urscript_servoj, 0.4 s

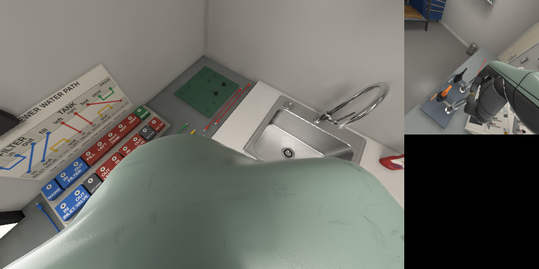R joints -98 64 48 19 -81 -30, -108 786 1115, 0 -1 -100, -64 77 -1, 0, tips 23 41 129, 25 67 131, 8 53 80, -13 50 72. Torso joints 682. Base. Camera 86 -19 1639, 38 -14 -91, -34 -94 0
servoj([-1.7043, 1.1128, 0.8444, 0.3306, -1.4073, -0.5257])
rq_move(255)
set_thumb([0.023, 0.041, 0.129])
set_index([0.025, 0.067, 0.131])
set_middle([0.008, 0.053, 0.080])
set_ring([-0.013, 0.050, 0.072])
set_torso([0.682])
set_base([0.000, 0.000, 0.0000])

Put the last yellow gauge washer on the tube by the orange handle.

servoj([-1.7088, 1.1098, 0.8213, 0.3310, -1.3709, -0.5292])
set_thumb([0.023, 0.043, 0.128])
set_index([0.026, 0.064, 0.129])
set_ring([-0.014, 0.050, 0.072])
set_base([0.000, 0.000, -0.0001])
